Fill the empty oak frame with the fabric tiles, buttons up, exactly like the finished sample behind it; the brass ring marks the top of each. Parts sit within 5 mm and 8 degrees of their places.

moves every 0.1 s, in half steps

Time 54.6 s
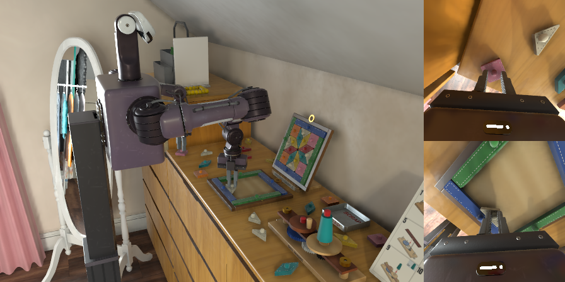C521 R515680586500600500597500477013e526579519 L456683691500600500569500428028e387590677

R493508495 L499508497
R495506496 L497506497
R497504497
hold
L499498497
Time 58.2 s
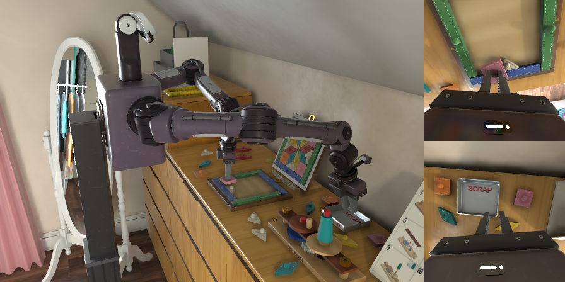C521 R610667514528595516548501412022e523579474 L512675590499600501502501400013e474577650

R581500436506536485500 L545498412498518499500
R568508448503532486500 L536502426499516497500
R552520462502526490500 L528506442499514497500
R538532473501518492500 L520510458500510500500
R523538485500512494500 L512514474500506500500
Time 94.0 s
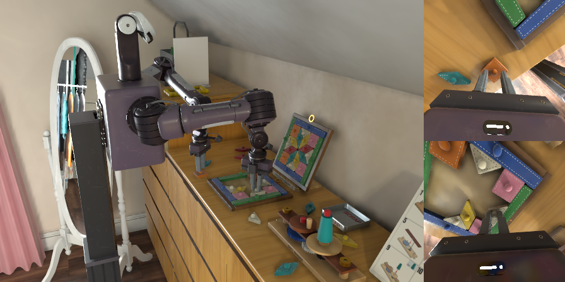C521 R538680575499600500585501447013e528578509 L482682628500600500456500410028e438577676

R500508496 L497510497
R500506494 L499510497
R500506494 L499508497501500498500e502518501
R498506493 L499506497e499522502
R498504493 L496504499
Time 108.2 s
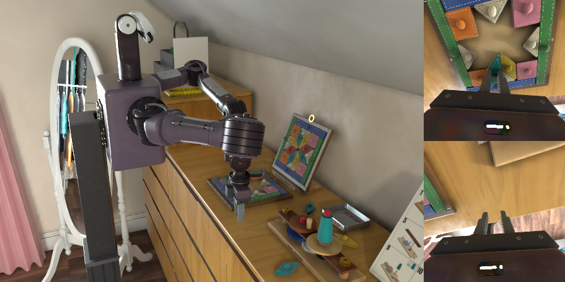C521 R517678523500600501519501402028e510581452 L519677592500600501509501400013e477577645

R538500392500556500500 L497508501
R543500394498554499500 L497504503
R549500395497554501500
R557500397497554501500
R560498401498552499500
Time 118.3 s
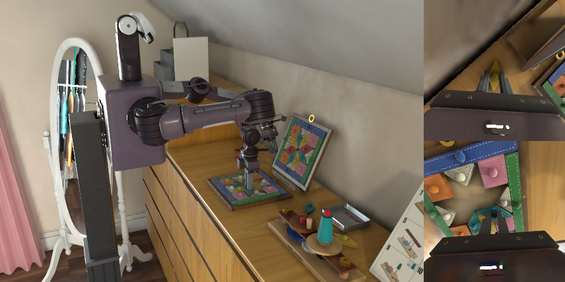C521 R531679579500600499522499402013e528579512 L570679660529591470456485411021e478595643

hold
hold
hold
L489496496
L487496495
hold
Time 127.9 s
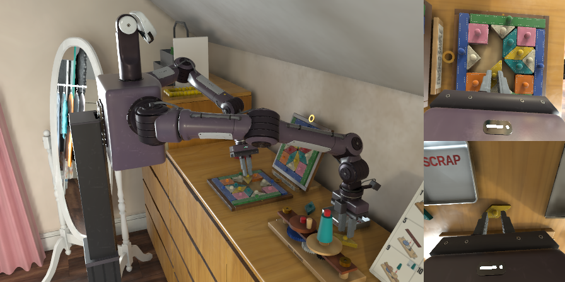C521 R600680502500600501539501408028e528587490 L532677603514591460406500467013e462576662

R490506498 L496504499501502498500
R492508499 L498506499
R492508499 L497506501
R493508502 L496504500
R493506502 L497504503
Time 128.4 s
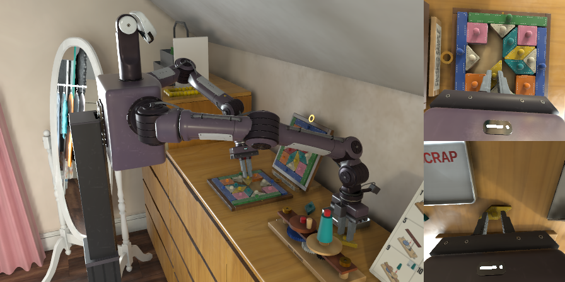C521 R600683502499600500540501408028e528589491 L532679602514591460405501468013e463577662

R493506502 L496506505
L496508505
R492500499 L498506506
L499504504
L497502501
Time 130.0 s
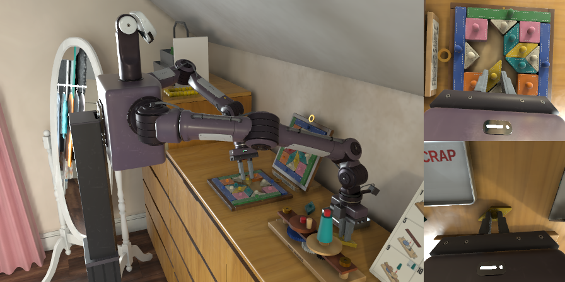C521 R600684502500600500540500408013e528589491 L532681603514591460405500468028e463579662

R492478504 L498484506500498500500
R488462510500496500500 L498478512500494500500
R480450520500494500500 L499476525502490501500
R470456534500492500500 L499480542504484501500
R462474550500488500500 L499490559506478502500
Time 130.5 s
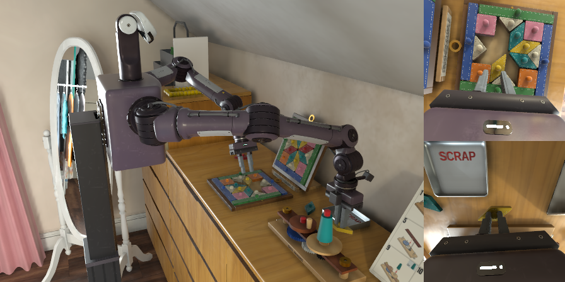C521 R596674507500600500545500411013e527582486 L532676611517592464409500458028e460576664

R452490566500482500500 L503498580506470502500
R447498581500478500500 L505502598507462505500
R442500589499476502500 L504502610508458507500
R437498596499474502500 L505500615508456507500
R436498600500474500500 L503500618508454507500
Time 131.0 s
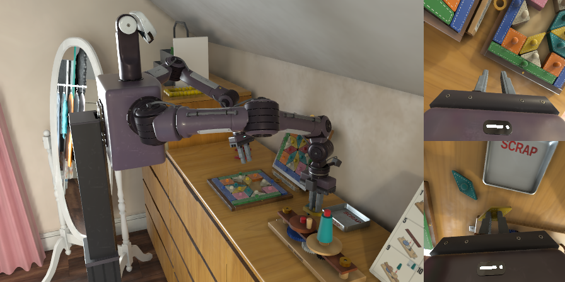C521 R580674531500600499564499423013e527579486 L534677639523595478431499427028e452576670

R436498600502474501500 L503500620508452507500e488520510
R436498598502474501500 L503500618507454509500e496518505
R436500598500474500500e506494558 L501500618505454508500e507512498
R436500598500474500500 L502498616505454508500e519508490
R436498598502472501500 L500500615505454510500
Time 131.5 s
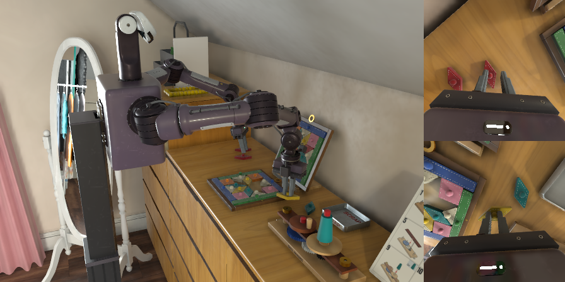C521 R565674556500600499580499440013e528577498 L534677670521597492466499406028e449579672

R434500597502472501500 L501500607503456510500
R438498594500474500500 L501498594504462508500
R442500587500476500500 L500500577504468508500
R448500579502478501500 L499502559502474507500
R455502564502482501500 L499502542500482504500
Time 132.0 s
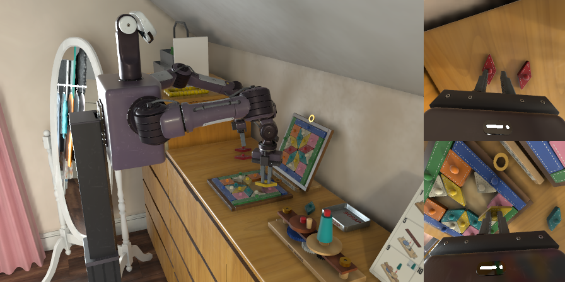C521 R547675584500600499593500463013e527578516 L535678697514599499502499400028e458583667

R463506548500486500500 L500502523502488501500
R473510533500490500500 L497504509502494501500
R482514521502494501500 L496502500
R490514509502496501500 L495502496
R496510500 Le514520490
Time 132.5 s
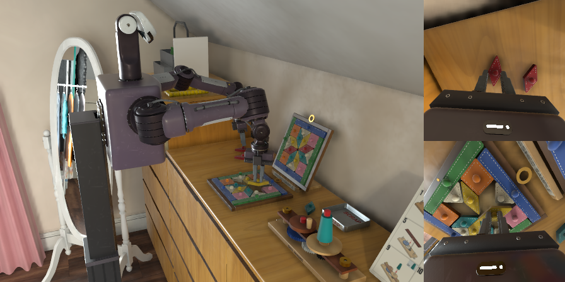C521 R541678592499600500595501470013e525580525 L535680699514599500506499400028e461586665

R499504497
hold
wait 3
R500500496
R503500492 L495496492
L493496489
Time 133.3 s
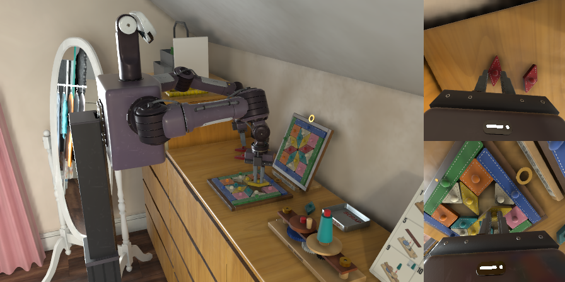C521 R542679592499600500595501470013e525581525 L535680699514599500506499400028e460587665

R500498494 L495496492
hold
hold
hold
R499500497499500497500 L496502494
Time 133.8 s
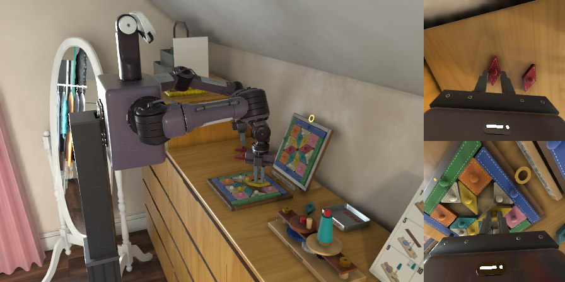C521 R542679591499600500595500470013e525581524 L535679699514599500506499400028e460586665

R501502496 L496506494
R501504496 L497508497502500501500
R499508497 L497508497
R500508496 L496508494
R501506496 L496508494
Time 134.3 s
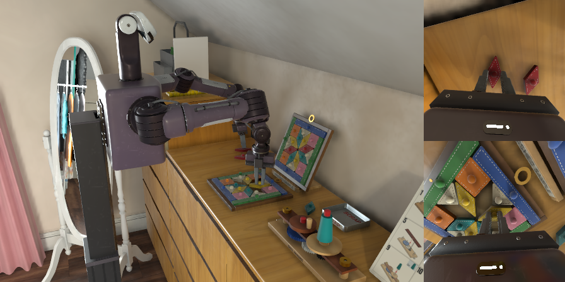C521 R543681591500600499595499470013e525581525 L535682699513599501506500400028e461588664

R503506497 L496508494
R501506496 L495506496
R499506497 L495502496
R499504497 L496500494
hold
hold
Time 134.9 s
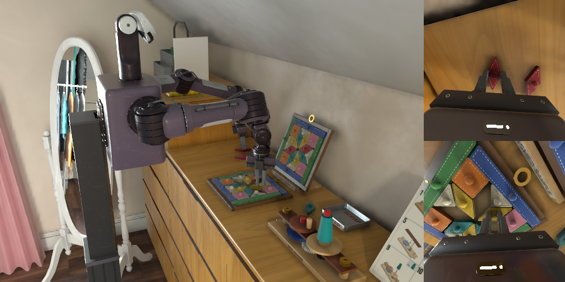C521 R544682591500600499595499470013e524583526 L535684698513599501506500400028e461589664

hold
hold
R499500497500502500515 L495498496501500498472
hold
hold
hold
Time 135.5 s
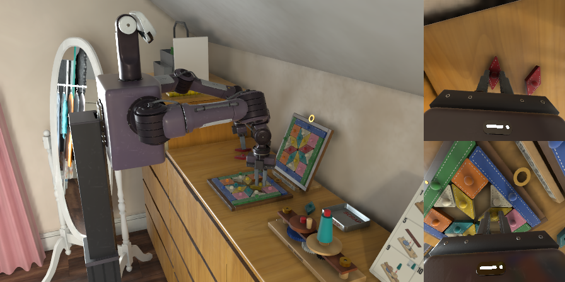C521 R544682591500600499595499469026e524583526 L535684699514599501506500400015e460589665

hold
R498500495
R498494495 L496494494
R498482495 L494482493
R498470489500504500500 L494464487500502500500
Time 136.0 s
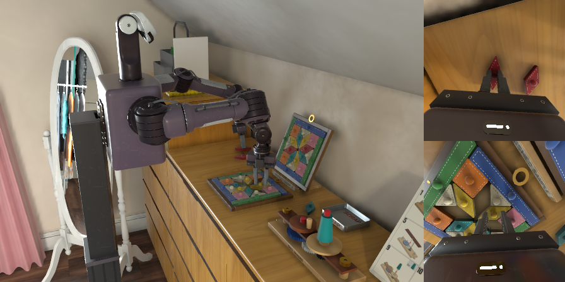C521 R544680591500600499595499469028e525582526 L535682698514599501506500400013e460588665

R501458475500510500500 L493444474500506500500
R504456459500518500500 L490436458499508502500
R509472441500528500500 L487446438499512502500
R517490430500536500500e509494446 L487464420500518500500
R527496420499544502500 L487484403500524500500
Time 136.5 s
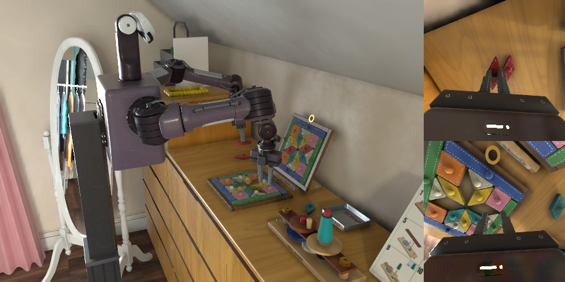C521 R548673577500600499584499446028e527577513 L533669683514599500493501400013e452579670

R539498416499552502500 L484496392499526502500
R552500417500556500500 L482500382500528500500e501488498
R563500423500558500500 L482498376500530500500
R572500433500560500500 L481498373500532500500
R578500445501558498500 L480498375500532500500
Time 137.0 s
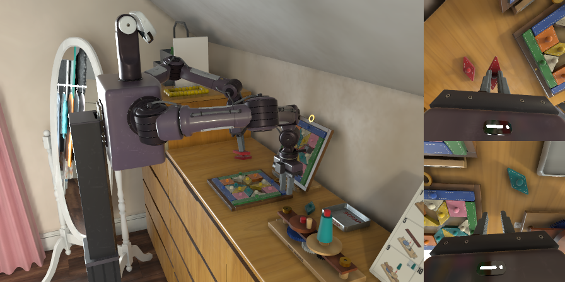C521 R565673557499600500542500409028e528579498 L529669649513599496465501406013e451576670

R578500461501552498500 L482500376499530502500
R572502471500544500500 L482500376497530501500
R562508482500534500500 L481500378498530499500
R547516489499526497500 L481498384500528500500
R530520494499516497500 L483500396500526500500e544496463
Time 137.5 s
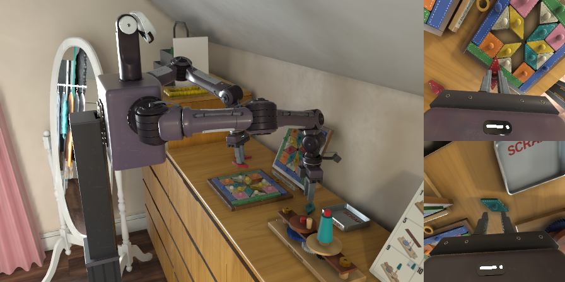C521 R583676552499600500508500400028e529584505 L525669616511599493440501420013e460575664

R517520495501510498500 L484502409498524499500e539496463
R505518498 L486512427500518500500
R496512499 L488522445500514500500
L492530463498508499500
L496532482498504499500
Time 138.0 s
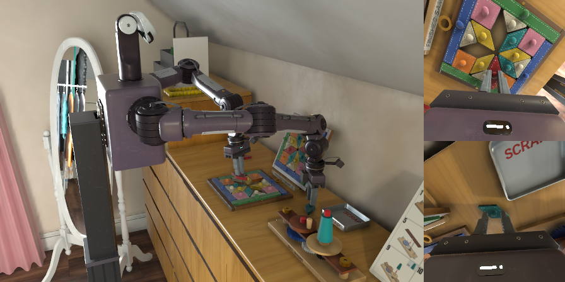C521 R585680551500600500505500400028e529587508 L523675600510599491430500429013e468577656

R496498500 L496524494500502500500
L496516500
hold
L498500499
hold
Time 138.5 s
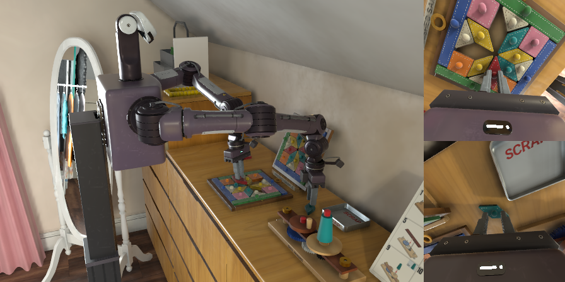C521 R585680551500600500505500400028e529587508 L523678600510599491429500429013e469579656

hold
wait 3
R494498500 L497500503
R493498502 L498500506
R493498502
hold
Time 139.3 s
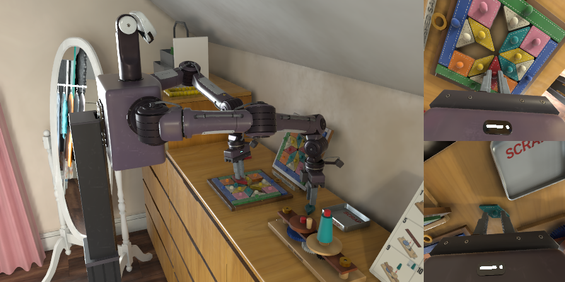C521 R585680552500600500505500400028e529587508 L523678600510599491429500429013e469579656

hold
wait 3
R494500498
R492504499 L496500500498502499500
R492508499500498500500 L496504499496502500500
R492508499 L496508500
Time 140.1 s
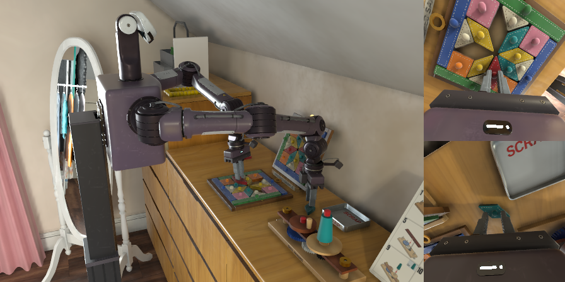C521 R584681552500600500506500400028e529588507 L523679600510599489429499430013e469580656

R494508500 L497508501
R494508498 L497508501
R494508498 L498508499
R494508498 L498506499
L497504501
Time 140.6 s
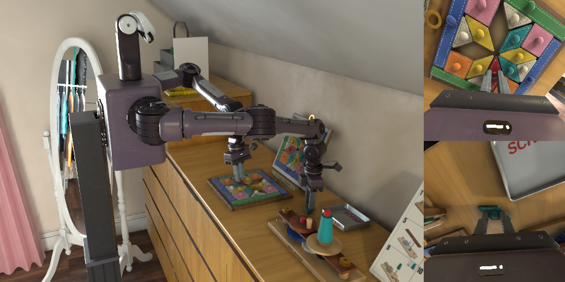C521 R584684552500600500506500400028e529589508 L523682600509599489429499430013e469581656

R496500499 L497502501
hold
L498500499
hold
hold
R494500498500500500472 L496498499501500498515
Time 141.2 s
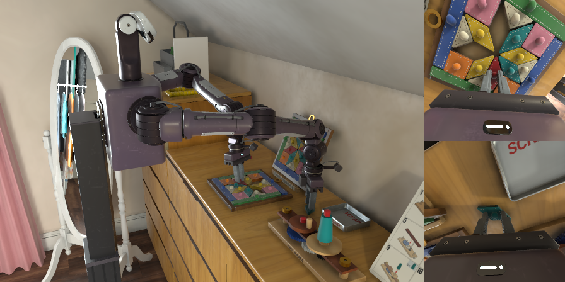C521 R584684552500600500506500400028e528590508 L523682600510599489429499430013e469581656

hold
L497498501500500500500
R496496500
hold
hold
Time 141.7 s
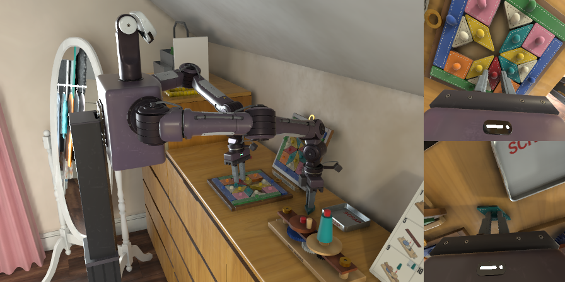C521 R584684552500600500506500400014e528590508 L523682600510599489429499430028e469581656

R494496498
R494486500 L497486501
R492470504500502500500 L498472506500498500500
R483450511500504500500 L499458515500496500500
R473436522498506499500e500458506 L500454530502492501500
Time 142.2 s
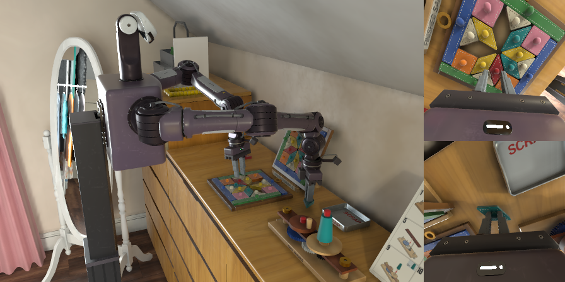C521 R583678553500600500505500400014e529586506 L523677602510599489430499429028e467579658

R462444535498508499500e497460514 L502468546501488503500
R452464549499512502500e496472522 L505488562501484503500
R443484562499516502500e496486535 L510498578503480503500
R434494574500518500500e496494539 L513498592505476504500
R425500581500518500500e493492547 L512500600505472504500
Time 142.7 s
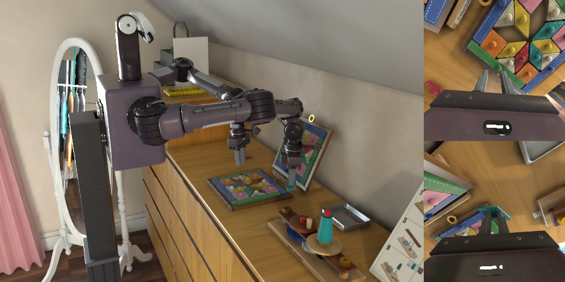C521 R568670570500600500490500400014e528578510 L526673624508599494445500416028e461576663

R423498582500520500500e491494552 L511498602503472503500
R421498582500522500500e490504556 L511498604502472505500
R423500582502520501500e486500561 L510498606504472506500
R431500573502518501500e483496564 L511498602504472506500
R441502561500516500500e483506558 L513498598504472506500
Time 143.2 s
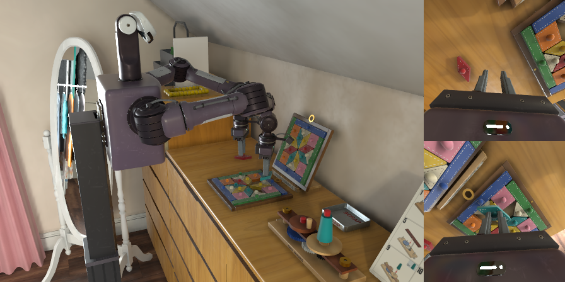C521 R547670592500600500472500404014e524576524 L529672653504600498470499405028e457577666

R452510550500514500500 L512500590502476505500
R463520537500510500500 L510500576503478503500
R475528523502506501500 L508506560503482503500
R483530511502504501500 L505514544501488503500
R491524501 L502520529502492501500
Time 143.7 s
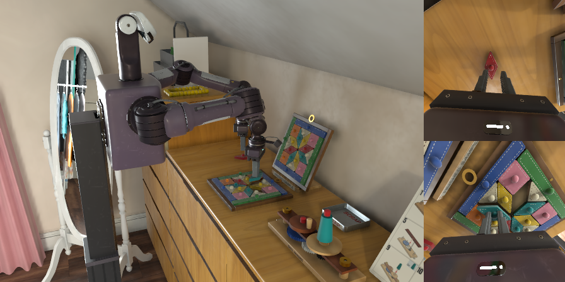C521 R540677601499600500465500406014e522581533 L532675672501600499487499401028e461580664

R497516497 L501522515502494501500
R497508497 L498518506
L496514499
hold
L497500497
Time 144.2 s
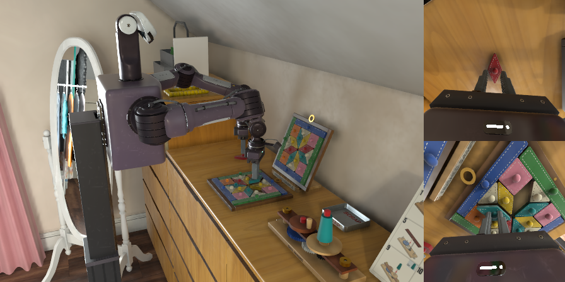C521 R540678601500600500465500406014e522583533 L532679674500600500489500401028e462582663

R498498495
hold
hold
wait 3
R500498494 L496496494
L496496492
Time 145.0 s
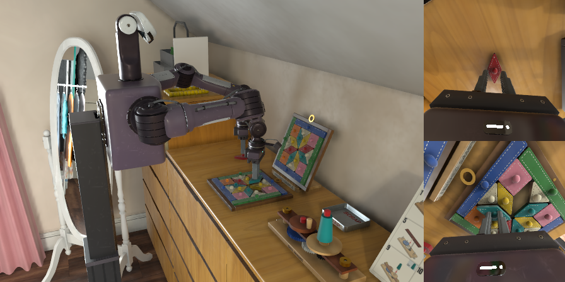C521 R540678600500600500465500406014e522583533 L532679673500600500489500401028e462582663

hold
hold
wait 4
R497500497 L497500497
R497504497501500498500 L497504497
R497506497 L497508497
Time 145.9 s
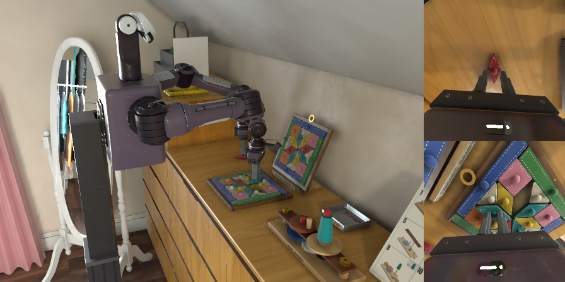C521 R540679600500600500465500406014e522583533 L532680673500600500489500401028e462583663

R498506495 L496510499
R498508495 L497510497
R498508495 L497510497
R498506495 L497508497
R498506495 L497508497
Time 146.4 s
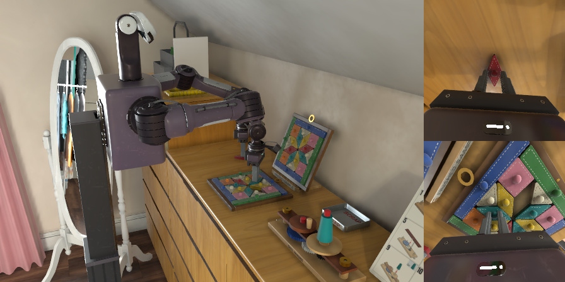C521 R540681600500600500465500406014e522584533 L532683674500600500489500401028e463585663

R497506497 L498506495
R497504497
L497500497
hold
hold
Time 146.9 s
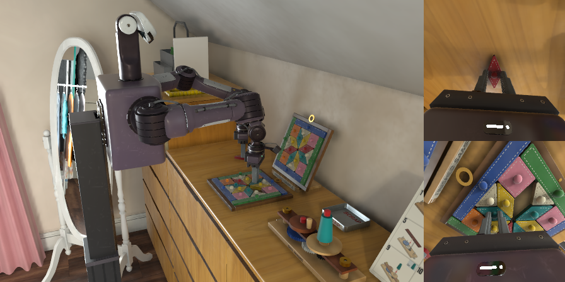C521 R540682600500600500465500406014e522585533 L532685673500600500489500401028e463585662

R497500497502500501515 L497498497500500500472
hold
hold
hold
hold
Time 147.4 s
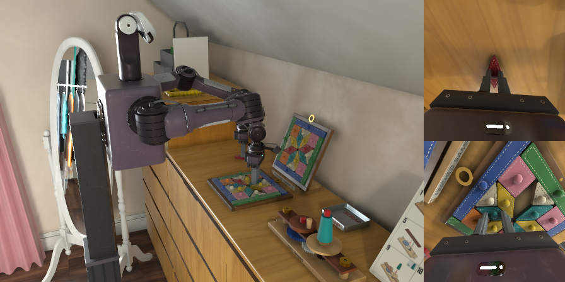C521 R540683600500600501465501406028e522585533 L532685673500600500489500401014e463585662

hold
hold
R498490495 L496490494
R498476493 L496476492
R496466482 L497456484500504500500
R493460468500498500500 L498438471500508500500
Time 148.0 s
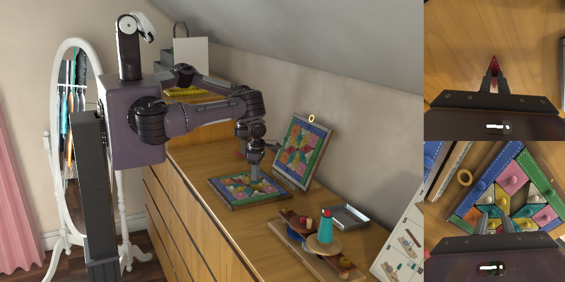C521 R539677598500600501465501406029e523583530 L532678671501600500487500401013e462582663

R493468450501496498500 L498438454502510501500
R490486435500494500500 L499452438502514501500
R489496415500492500500 L504472420499518502500e518478479
R486500399500490500500 L505490406499522502500e524488475
R485502386499488502500e509486401 L505498395500526500500e527498472
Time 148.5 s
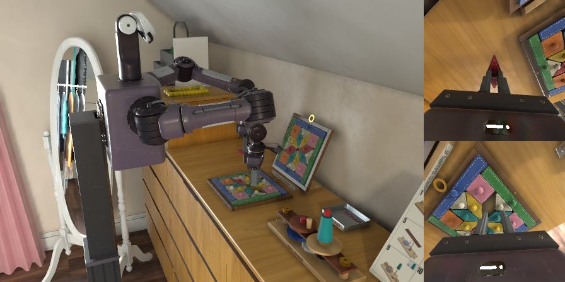C521 R537675576501600501472501404029e528578510 L534670651500600500470500405013e463575661

R482500380499488502500 L503498388500528500500
R479498377500488500500 L502498386500528500500
R479500377500488500500 L502498386500528500500
R482500387500490500500 L504498386498528499500
R486500399500490500500e470496414 L506498385498528499500
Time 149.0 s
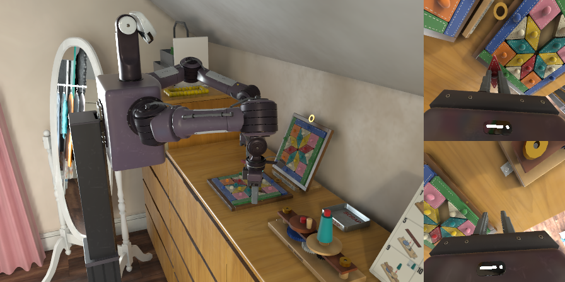C521 R533675544501600502483502401029e524576478 L536669619500600500445500416013e472575652

R487500419497492501500 L505500389500528500500
R489500436497494501500 L504500391500528500500
R491500456500496500500 L503502399498526499500
R493498474500498500500 L501502411498522499500
R494498487 L499506427500518500500
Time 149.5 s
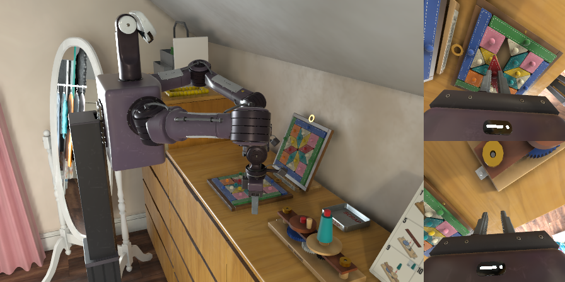C521 R531675529500600501488501401029e517576463 L538670591500600500427500432013e482575635

L500516442500516500500
L500526460498510499500
R497498501 L498532476498506499500
L498528489
L497520497
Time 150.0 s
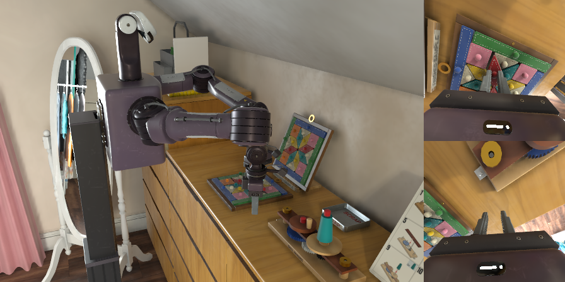C521 R531675529500600501488501401029e517576463 L539678582500600500422499438013e485580626

L496510500501500498500
hold
hold
hold
L497500501
hold
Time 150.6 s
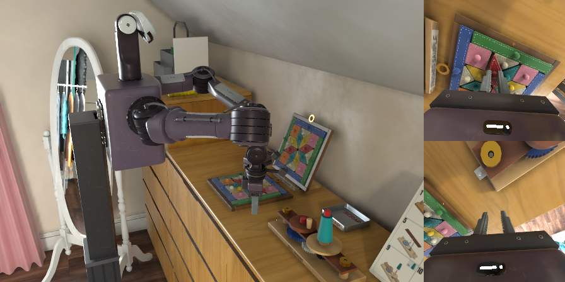C521 R531675529500600501487501401029e517576462 L539679582500600500422500438013e485580626

R498498506
hold
hold
hold
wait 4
L497498503
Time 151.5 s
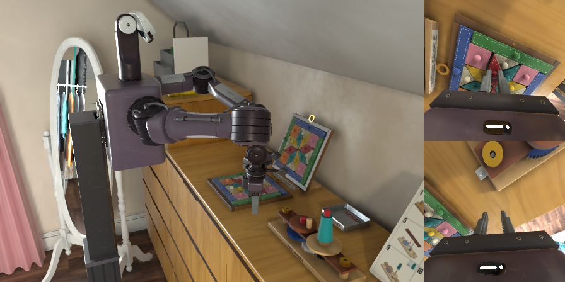C521 R531675530500600501487501401029e517576463 L539679582500600500422500438013e485581626

L495498507
hold
hold
hold
L497500501
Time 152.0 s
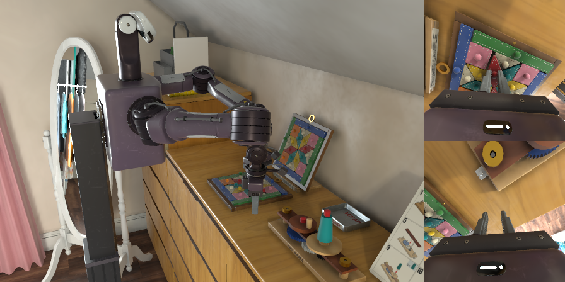C521 R531675530500600501487501401029e517576463 L539679583500600500422500438013e485580627

L499502504498500499500
L498504506
L498506506
L497508503
L496508500
